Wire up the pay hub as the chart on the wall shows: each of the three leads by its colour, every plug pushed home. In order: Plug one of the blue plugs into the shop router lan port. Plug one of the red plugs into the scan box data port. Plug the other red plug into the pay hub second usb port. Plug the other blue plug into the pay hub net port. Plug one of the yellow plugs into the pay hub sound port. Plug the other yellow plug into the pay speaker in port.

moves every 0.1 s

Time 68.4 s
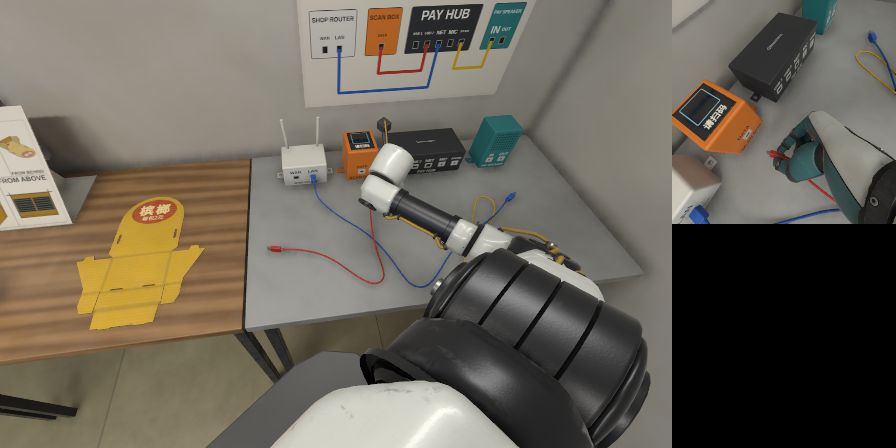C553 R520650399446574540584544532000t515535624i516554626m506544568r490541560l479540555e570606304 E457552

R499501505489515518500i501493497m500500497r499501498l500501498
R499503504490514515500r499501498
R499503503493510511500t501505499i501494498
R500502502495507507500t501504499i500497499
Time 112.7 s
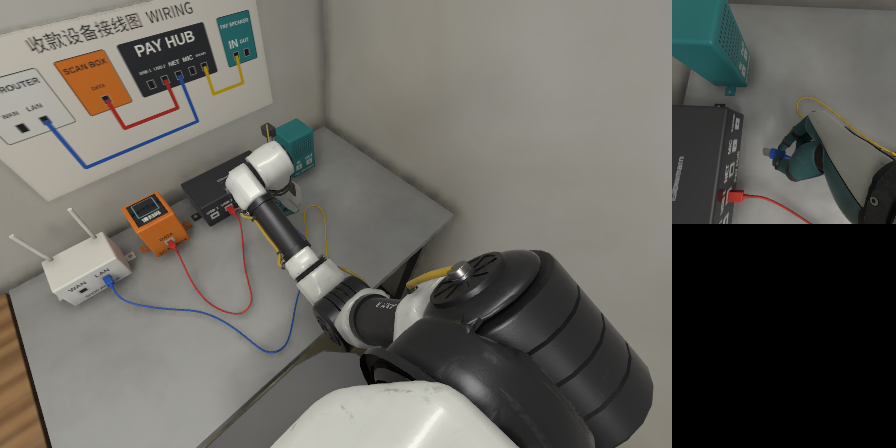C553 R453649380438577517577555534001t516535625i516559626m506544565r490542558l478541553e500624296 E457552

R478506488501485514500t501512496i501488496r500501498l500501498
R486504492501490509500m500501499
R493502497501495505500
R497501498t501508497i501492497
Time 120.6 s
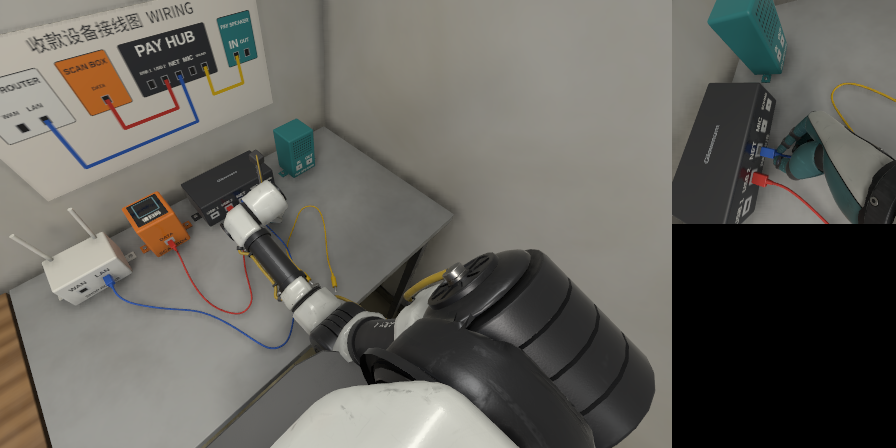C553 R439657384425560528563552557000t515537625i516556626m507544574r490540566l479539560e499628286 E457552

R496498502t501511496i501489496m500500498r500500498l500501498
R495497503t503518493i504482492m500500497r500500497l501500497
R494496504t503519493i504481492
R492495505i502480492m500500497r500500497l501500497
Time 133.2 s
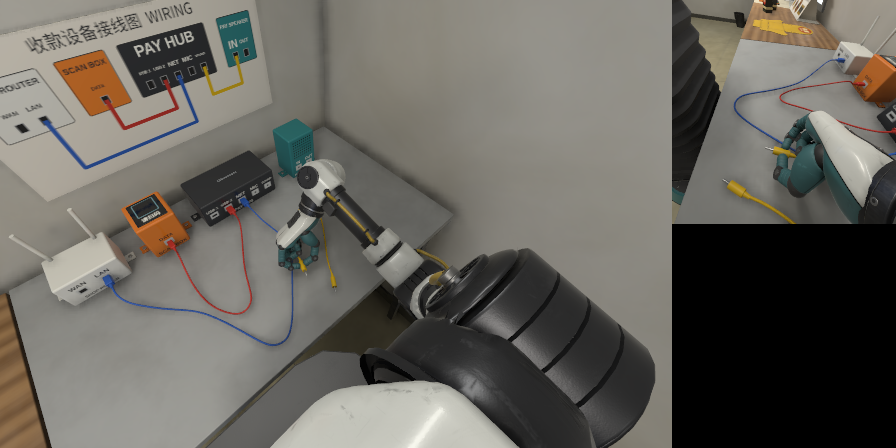C553 R475658338520590460404509473001t518535607i519556608m507545562r490543556l478542550e535623304 E457552

R495490514500524485500
R496493515500525484500
R495494516500526485500
R495494516500527485500
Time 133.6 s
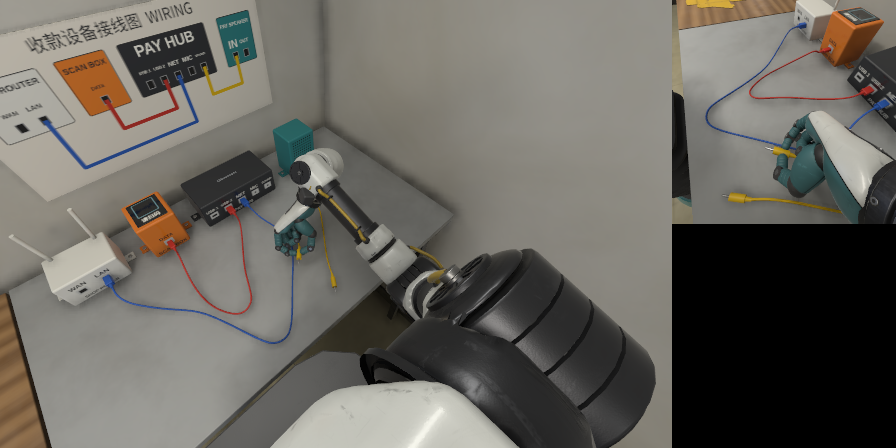C553 R474655344523585453404527503001t518535607i519556608m507545562r490543556l478542550e532623305 E457552

R496494516501527486500
R496494516502527487500
R496495515502527488500
R496495515502528488500i501494497
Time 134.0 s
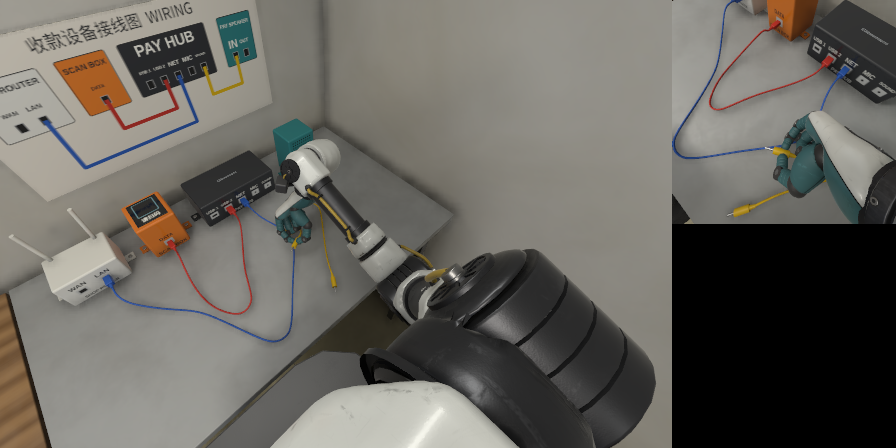C553 R472653351517581444422546543001t518535607i519556608m507545562r490543556l478542550e527623305 E457552

R497495515503528489500
R497495516504528489500
R497496515504528490500
R497496516505529491500
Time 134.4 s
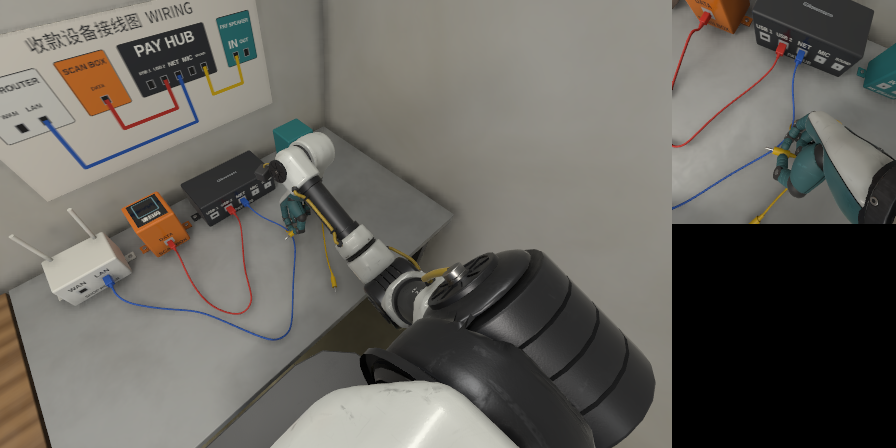C553 R470652358506582443453553571001t518535607i519556608m507545562r490543556l478542550e522624305 E457552

R497497515506529492500
R497497515507529492500
R497497515507528493500t500507496i501493496
R496497515508528495500t500509496i501492496
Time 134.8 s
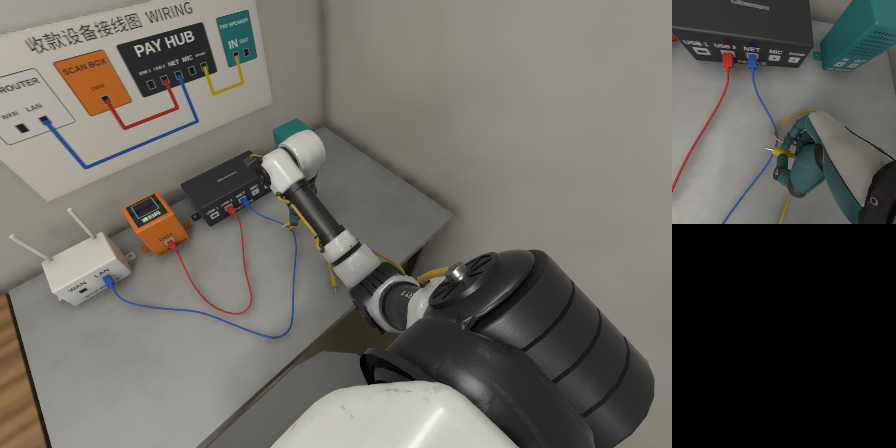C553 R469652366493587451491548587001t518535607i519556608m507545562r490543556l478542550e515624303 E457552

R497498515509528496500t501510495i502491495
R497499514510528496500t501511494i502490494
R497499514512528497500t501509495i502491495
R496500514513528498500t500511494i500490494
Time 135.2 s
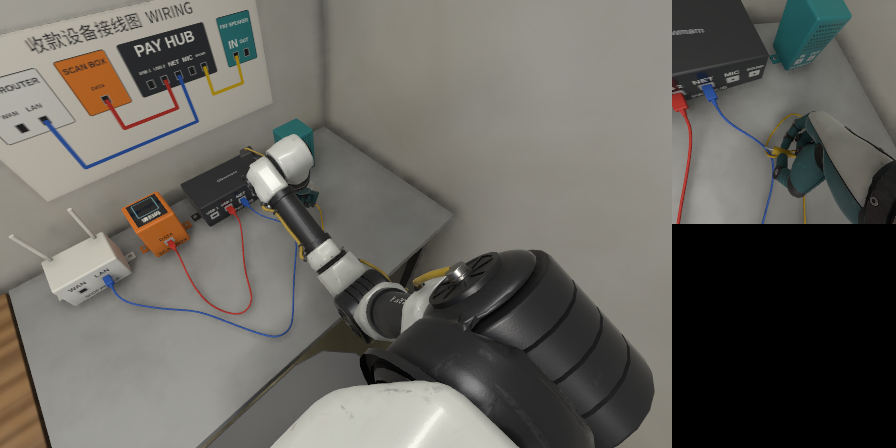C553 R467652373480593470529534589001t519535607i520556609m507545562r490543556l478542550e509625300 E457552

R496500514513527499500i501489493
R495501515514527500500i501490494
R495502515516526501500t501509495i502491495
R495503514517525501500t501510494i502490494
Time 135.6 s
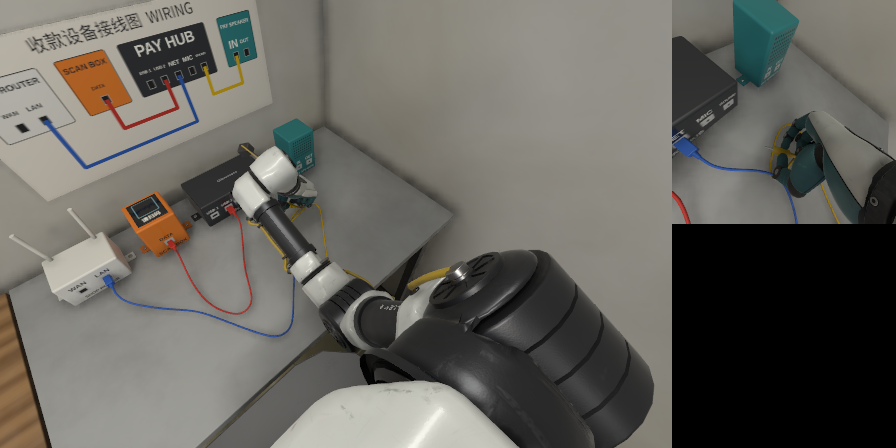C553 R465653381474597499562517577000t518535607i520556608m507545562r490543556l478542550e502625296 E457552

R495503513517523502500t501511494i501489493
R495503512517521503500
R497503509513516503500t500510495i499490494
R498502505509509502500t500507496i497493496
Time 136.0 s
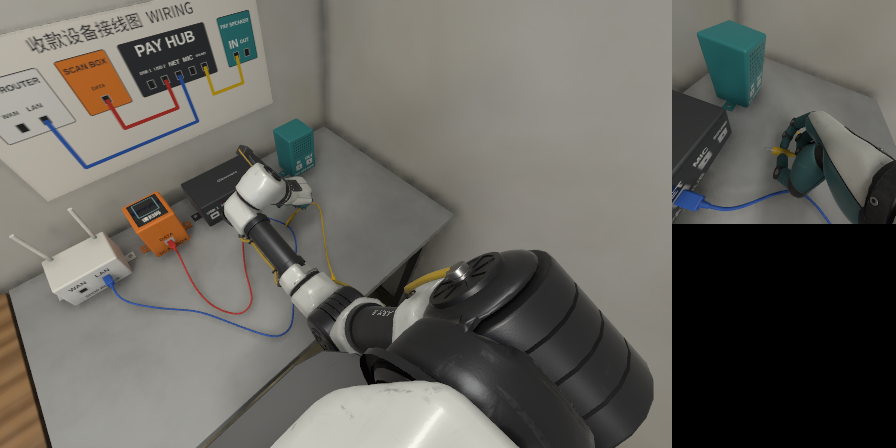C553 R464655387474593525579506560000t518535607i519556608m507545562r490543556l478542550e498626292 E457552

R499500503505505502500t501506497i498494497
Ri501495497
R500498499501501500500
R500498499
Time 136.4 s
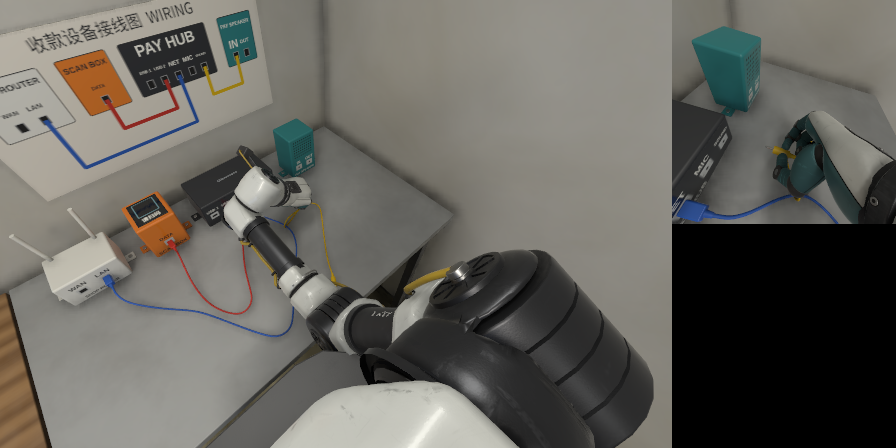C553 R463655387474592529581505558001t519535607i519556608m507545562r490543556l478542550e497626292 E457552

hold
hold
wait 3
R496500503501498500500
R491502509502497500500
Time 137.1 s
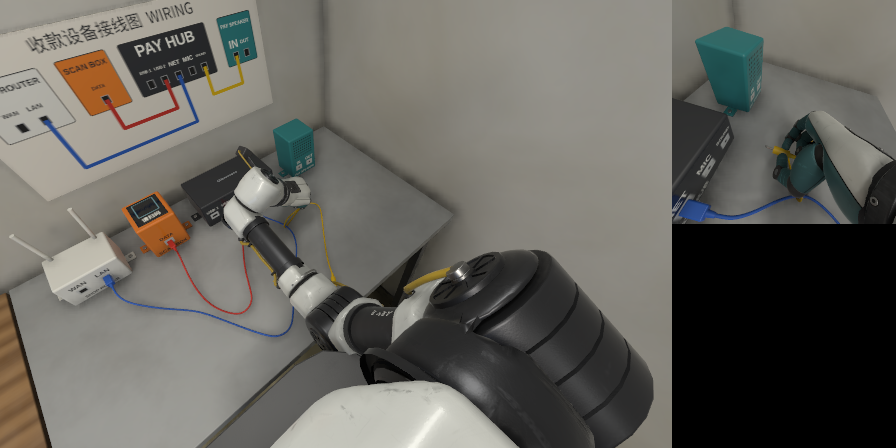C553 R462656389474592529580504559001t519535607i519556608m507545562r490543556l478542550e497625292 E457552

R484505516504494500500
R480507521505493501500
R480507520504494501500t500506497i501494497
R484504516503496500500t500507496i501493496
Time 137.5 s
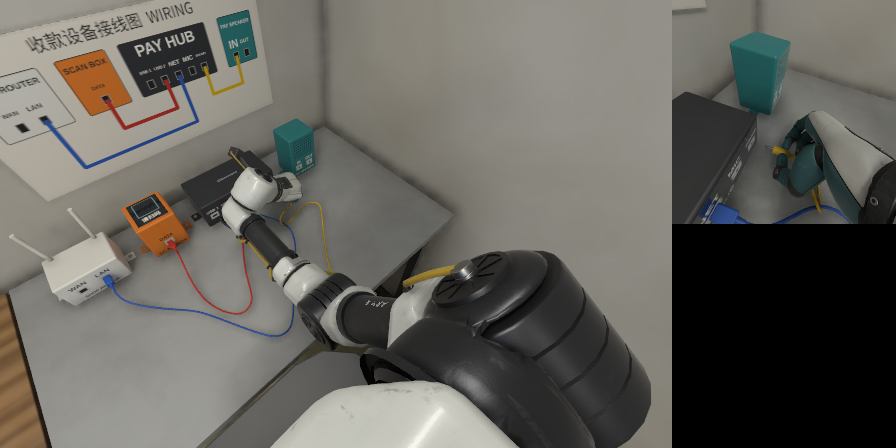C553 R456659396471590531576502565001t519535607i519556608m507545562r490543556l478542550e494622296 E457552

R490502510t500508496i502492496
R495500504t500507496i501493496
R497498501t500505497i501495497
hold
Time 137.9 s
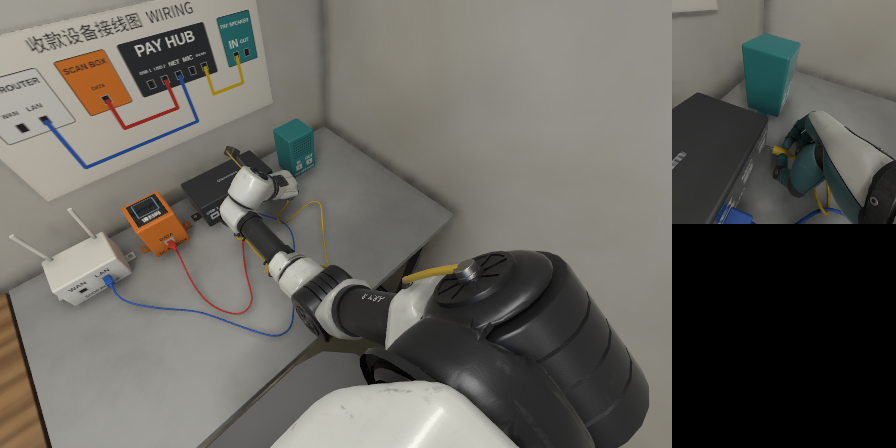C553 R453660399471590532575500567001t519535606i519556608m507545562r490543556l478542550e491620299 E457552

hold
R500498499
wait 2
R500498500499499500500
R499498501
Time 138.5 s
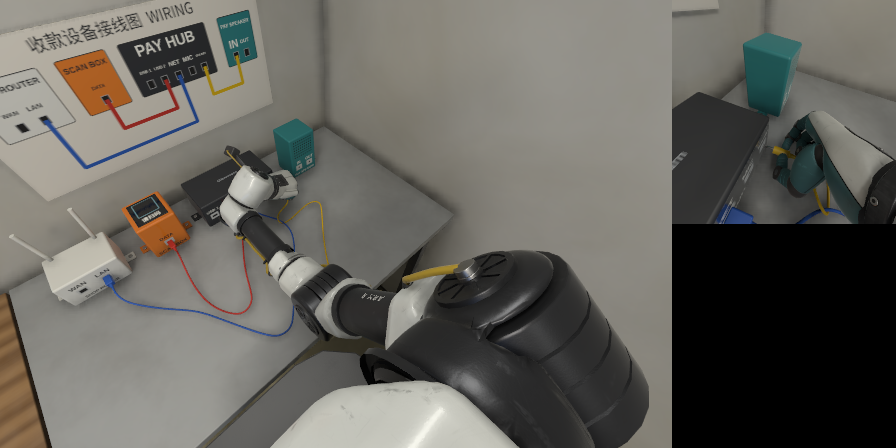C553 R453660400471590531574501567001t519535606i519556608m507545562r490543556l478542550e491619299 E457552

R498498502
R498498501
R498498501
R498498501
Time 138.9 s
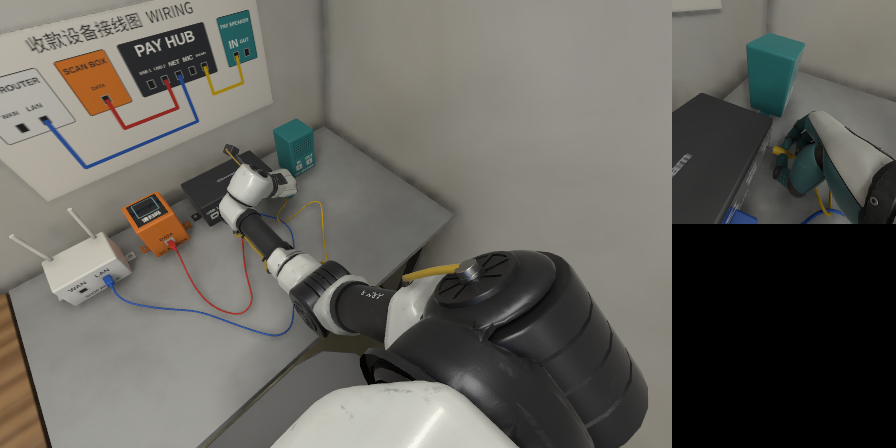C553 R452660401471590531574501567001t519535606i519556608m507545562r490543556l478542550e490619300 E457552

R498498501
R498498501
hold
Rt500507497i501494497
